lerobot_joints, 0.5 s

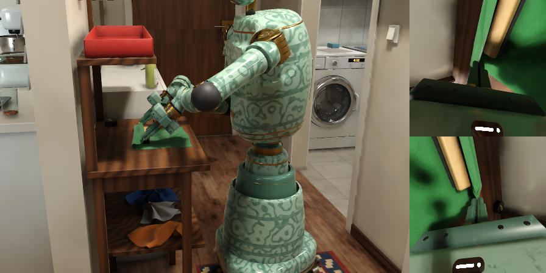R joints 13 0 -28 119 133 91 88, 511 -99 824, 75 1 -66, 66 -1 75, 2. L joints 76 33 -102 119 42 -101 40, 512 106 823, 75 0 -66, -66 -1 -75, 2. Torso joints 269. Base. Camera 567 1635 1324, -17 -93 -31, -98 18 0
{"right_j1.pos": 12.8, "right_j2.pos": -0.1, "right_j3.pos": -28.2, "right_j4.pos": 118.7, "right_j5.pos": 133.0, "right_j6.pos": 91.2, "right_j7.pos": 88.3, "right_grip.pos": 2, "left_j1.pos": 75.9, "left_j2.pos": 32.7, "left_j3.pos": -101.6, "left_j4.pos": 118.7, "left_j5.pos": 41.6, "left_j6.pos": -101.0, "left_j7.pos": 40.4, "left_grip.pos": 2, "t1.pos": 268.9, "forward.pos": 0.0, "left.pos": 0.0, "turn_left.pos": 0.0}

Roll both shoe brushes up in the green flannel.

{"right_j1.pos": 11.1, "right_j2.pos": 0.3, "right_j3.pos": -28.5, "right_j4.pos": 119.2, "right_j5.pos": 133.2, "right_j6.pos": 87.9, "right_j7.pos": 90.3, "right_grip.pos": 0, "left_j1.pos": 74.7, "left_j2.pos": 32.7, "left_j3.pos": -102.2, "left_j4.pos": 119.3, "left_j5.pos": 38.8, "left_j6.pos": -102.1, "left_j7.pos": 41.9, "left_grip.pos": 0, "t1.pos": 268.9, "forward.pos": -0.1, "left.pos": 0.0, "turn_left.pos": 0.0}
